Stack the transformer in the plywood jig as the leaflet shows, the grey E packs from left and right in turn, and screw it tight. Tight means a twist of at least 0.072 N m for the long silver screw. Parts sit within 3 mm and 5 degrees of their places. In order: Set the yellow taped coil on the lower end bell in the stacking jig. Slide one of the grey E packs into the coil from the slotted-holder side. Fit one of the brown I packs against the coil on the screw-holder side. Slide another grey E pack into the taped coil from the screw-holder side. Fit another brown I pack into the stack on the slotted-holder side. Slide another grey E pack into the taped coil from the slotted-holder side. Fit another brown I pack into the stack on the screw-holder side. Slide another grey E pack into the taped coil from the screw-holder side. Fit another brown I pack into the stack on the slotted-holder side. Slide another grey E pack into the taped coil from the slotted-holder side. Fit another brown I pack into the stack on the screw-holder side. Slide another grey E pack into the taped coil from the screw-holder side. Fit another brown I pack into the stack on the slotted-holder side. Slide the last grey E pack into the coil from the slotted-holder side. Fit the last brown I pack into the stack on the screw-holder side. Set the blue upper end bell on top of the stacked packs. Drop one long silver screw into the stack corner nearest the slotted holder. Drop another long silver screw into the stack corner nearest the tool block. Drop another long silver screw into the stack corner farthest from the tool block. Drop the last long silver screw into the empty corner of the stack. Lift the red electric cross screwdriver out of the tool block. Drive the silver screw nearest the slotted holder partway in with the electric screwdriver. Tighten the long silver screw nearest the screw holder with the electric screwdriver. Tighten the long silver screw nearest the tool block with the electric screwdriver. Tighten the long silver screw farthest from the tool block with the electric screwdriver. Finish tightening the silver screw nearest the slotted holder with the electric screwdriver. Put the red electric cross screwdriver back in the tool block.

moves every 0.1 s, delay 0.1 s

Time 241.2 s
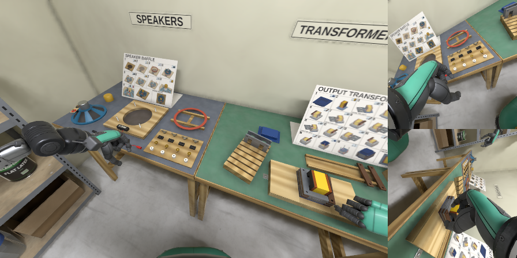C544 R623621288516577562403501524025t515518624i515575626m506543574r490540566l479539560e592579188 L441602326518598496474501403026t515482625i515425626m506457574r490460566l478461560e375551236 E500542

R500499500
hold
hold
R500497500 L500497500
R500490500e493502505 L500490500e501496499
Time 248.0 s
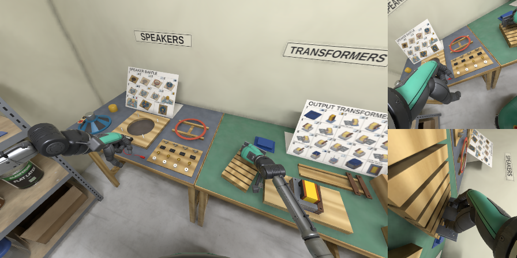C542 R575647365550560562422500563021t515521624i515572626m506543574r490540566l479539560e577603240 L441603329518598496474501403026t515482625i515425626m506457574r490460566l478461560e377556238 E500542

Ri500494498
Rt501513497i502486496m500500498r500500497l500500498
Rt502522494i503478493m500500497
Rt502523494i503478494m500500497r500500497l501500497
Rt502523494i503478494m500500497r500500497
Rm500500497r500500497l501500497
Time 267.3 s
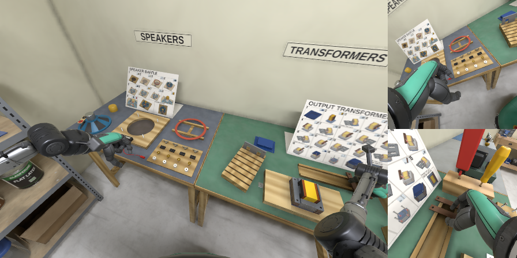C542 R682648328516590540594498466013t515527625i515567625m506544574r490540566l478539560e583593266 L441603329518598496474501403026t515482625i515425626m506457574r490460566l478461560e377556238 E500542

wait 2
R501501499
R501504498500501499500
R502508497
R502510497499501500500
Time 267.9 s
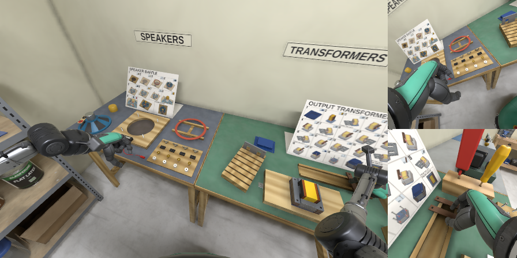C542 R683650327517590539594498465013t515527625i515567625m506544574r490540566l478539560e584593266 L441603329518598496474501403026t515482625i515425626m506457574r490460566l478461560e377556238 E500542

R502509498499501500500
R501508499
R500506499500501499500
R500503500
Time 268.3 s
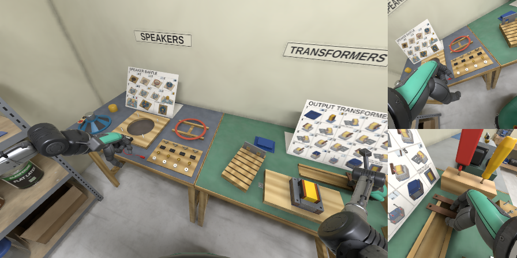C542 R684653326518591538593497464013t515527625i515567625m506544574r490540566l478539560e585592266 L441603329518598496474501403026t515482625i515425626m506457574r490460566l478461560e377556238 E500542

R500502500500500500500
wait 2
R500499500
Rt500504500i500498500
Rt500506500i500496500
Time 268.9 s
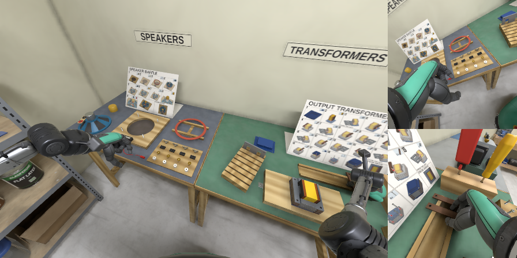C542 R684654326518591539593497464013t515527625i515567625m506544574r490540566l478539560e585592266 L441603329518598496474501403026t515482625i515425626m506457574r490460566l478461560e377556238 E500542

Ri500496500
Rt500505500i500495500
Rt500500499i501495500
Rt500507498i501494498m500500499r500500499l500500499
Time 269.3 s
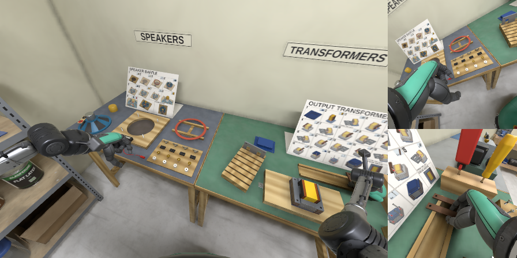C542 R684653326518591539593497464006t515532625i515563626m506544574r490540566l478539560e586592266 L441603329518598496474501403026t515482625i515425626m506457574r490460566l478461560e377556238 E500542

Rt501515495i502487495m500500497r500500497l501500497
Rt502522493i503482493
Rt502520493m500500497r500500497l501501497
Rm500500497r500500497l501500497
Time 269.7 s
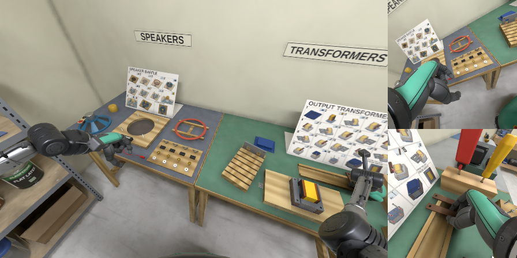C542 R684654326518591538593497464004t515533624i516561625m507544572r490540563l479539557e585592266 L441603329518598496474501403026t515482625i515425626m506457574r490460566l478461560e377556238 E500542

Rm500500497r500500497l500500498
Rm500500497r500500497l500500498
hold
Rt503519493m500500497r500501497l500501498
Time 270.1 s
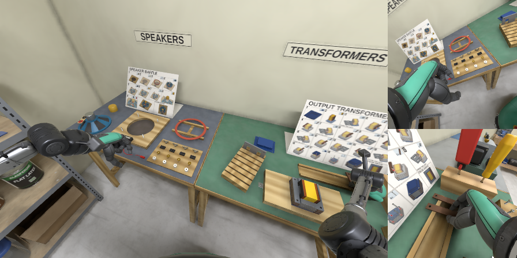C542 R684654326518591538593497464004t515534624i516562625m507544568r490540560l479540554e585592266 L441603329518598496474501403026t515482625i515425626m506457574r490460566l478461560e377556238 E500542

R500497500
R500494500m500500497l500501498
R500488500m500500497r499501498
R499482500
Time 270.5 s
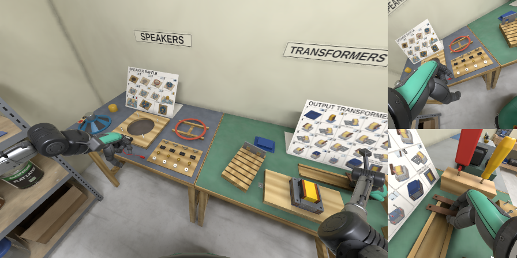C542 R684651326518591538593497464004t515534624i516562625m507544564r490541557l478541552e585592266 L441603329518598496474501403026t515482625i515425626m506457574r490460566l478461560e376556238 E500542

R494475500
R488470501500499500500m500501499r500502499l500501499
R478468502500498500500
R469469502500497500500
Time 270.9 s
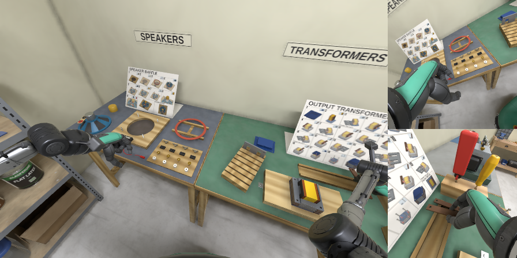C542 R678639327518591539594497465004t515534624i516562625m507545563r490543556l478542551e578595265 L441603329518598496474501403026t515482625i515425626m506457574r490460566l478461560e376556238 E500542

R462470502500496500500e471512492
R458470503500496500500e480513481
R456470503500496500500e491513472
R456472503500496501500e499511469
